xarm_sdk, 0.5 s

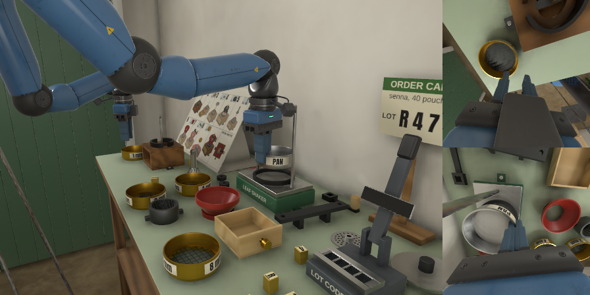R 635 -126 122, 0 0 -100, -97 -24 0, 4. L 415 414 96, 0 0 -100, -50 -87 0, 30. Base. Camera 182 -748 361, 46 85 -27, 88 -48 -2
right.set_servo_cartesian([635.2, -125.6, 121.9, -179.9, -0.1, -76.2])
right.set_gripper_position(32)
left.set_servo_cartesian([414.9, 414.5, 95.8, 179.7, 0.0, -30.0])
left.set_gripper_position(274)
base.move(0.0, 0.0, 0.0)

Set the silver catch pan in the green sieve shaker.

right.set_servo_cartesian([635.9, -122.1, 104.3, -179.9, -0.1, -76.2])
right.set_gripper_position(0)
left.set_servo_cartesian([414.8, 414.5, 95.8, 179.7, 0.0, -30.0])
